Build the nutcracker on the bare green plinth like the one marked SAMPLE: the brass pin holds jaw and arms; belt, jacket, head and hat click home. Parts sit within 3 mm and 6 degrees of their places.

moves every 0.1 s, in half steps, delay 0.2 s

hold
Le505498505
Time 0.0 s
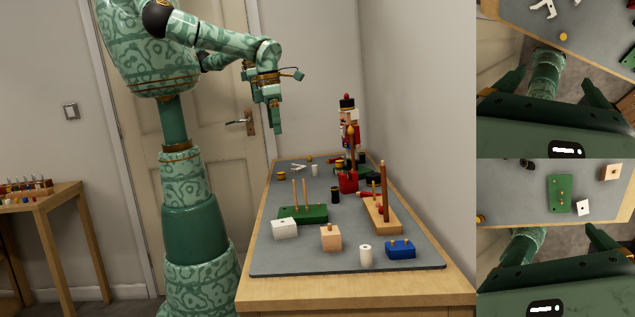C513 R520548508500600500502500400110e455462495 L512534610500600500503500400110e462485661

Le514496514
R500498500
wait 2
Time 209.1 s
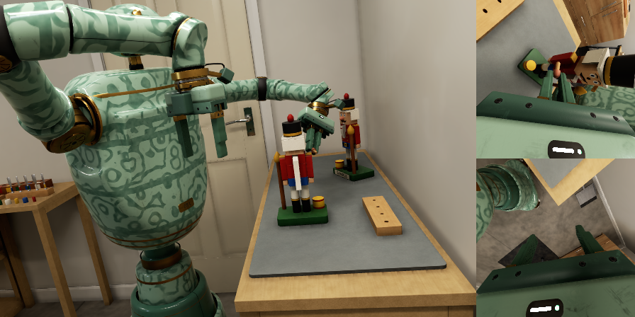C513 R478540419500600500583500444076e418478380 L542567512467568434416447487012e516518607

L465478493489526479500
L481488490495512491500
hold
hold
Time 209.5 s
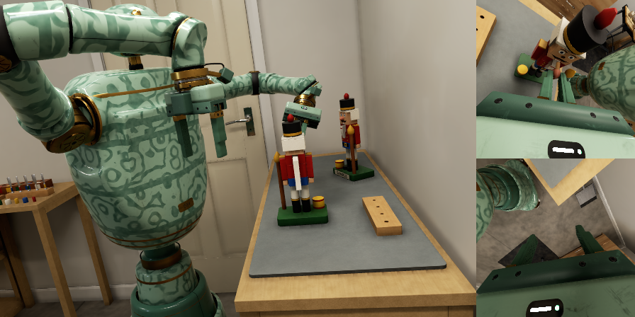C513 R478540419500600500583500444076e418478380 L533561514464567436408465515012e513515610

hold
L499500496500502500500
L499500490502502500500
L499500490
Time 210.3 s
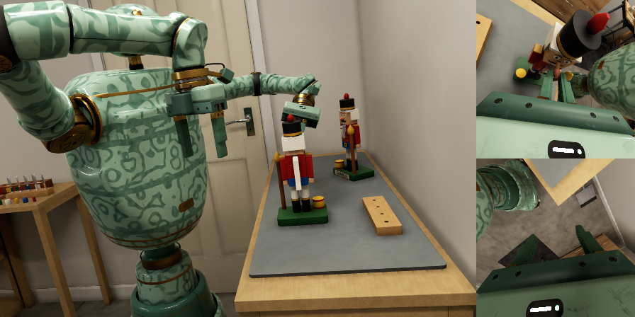C513 R478540419500600500583500444076e418478380 L532561511463568436408465516012e515517608

hold
hold
L499500494
L499500490
L496500488500502498500
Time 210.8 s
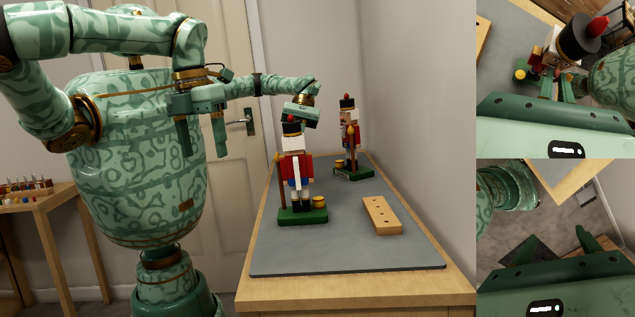C513 R478540419500600500583500444076e418478380 L532561511463568436408465516012e516517608

L496500488
L497498490500500500500
L497498492
hold
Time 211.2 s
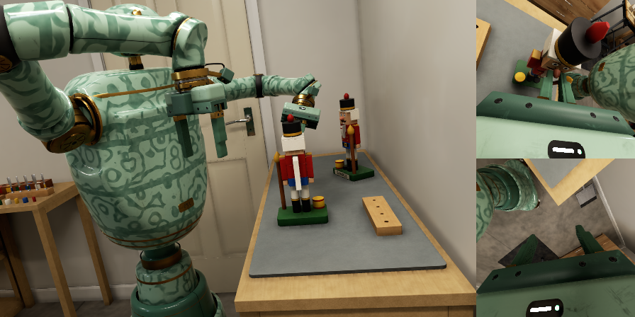C513 R478540419500600500583500444076e418478380 L531561508463568436408466517012e517519606

L500500498
hold
hold
L500500500500500500511
hold
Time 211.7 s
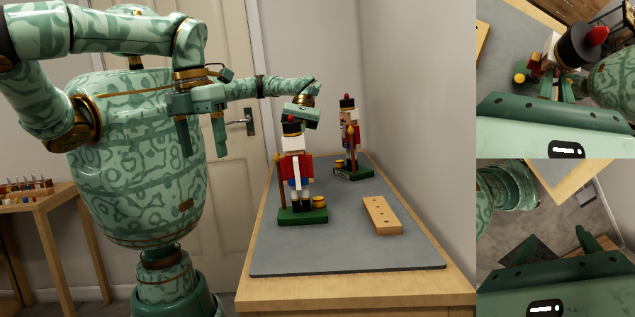C513 R478540419500600500583500444076e418478380 L531561507463568436408466517012e517519606

hold
L498498500
L499496504
L507488523
L514480547
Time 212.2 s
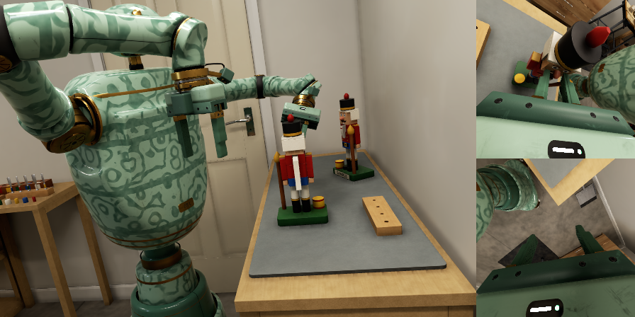C513 R478540419500600500583500444076e418478380 L531561507463568436408466517023e517519606

L521476564
L522476572500500500540
L516484577500500500540e459472528
L509492580500500500530e457482526
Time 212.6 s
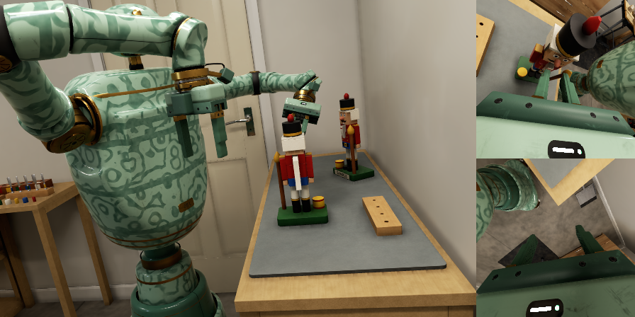C513 R478540419500600500583500444076e418478380 L534557516463568436408466516023e513514610

L475496556e451482527
L430500523e443478528
L417502501
L434500493
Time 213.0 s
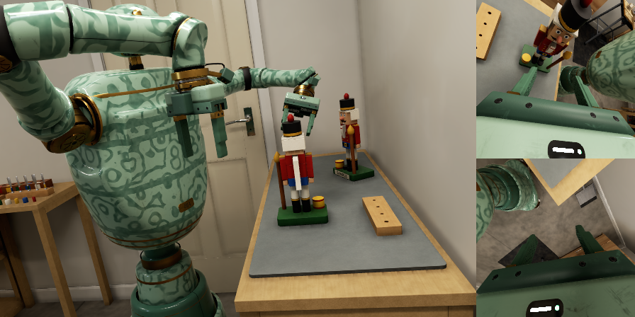C513 R478540419500600500583500444076e418478380 L533555531464568436407466516070e500507617

L463500495
L488500498
hold
hold
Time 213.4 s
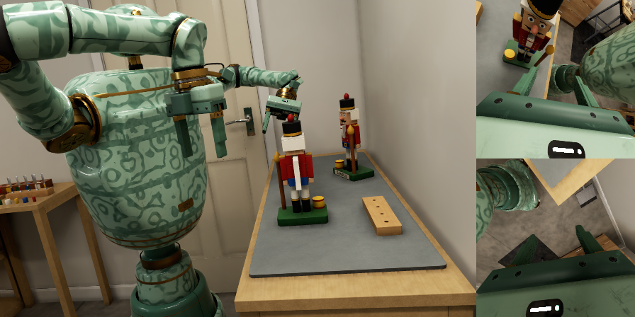C513 R478540419500600500583500444076e418478380 L521555530464568436407466516070e495505619

L498498500
hold
hold
hold
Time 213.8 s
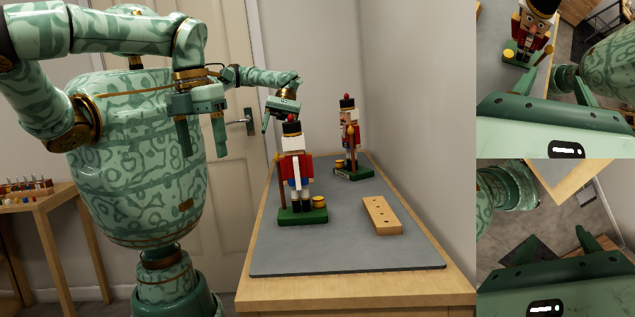C513 R478540419500600500583500444076e418478380 L521555530463568436408466516070e495505619

hold
hold
hold
hold
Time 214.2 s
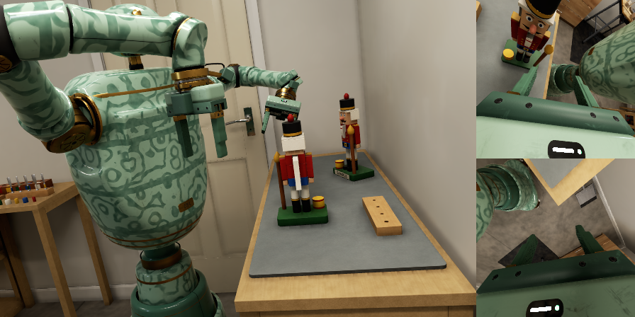C513 R478540419500600500583500444076e418478380 L521555530463568436408466516070e495505619

done
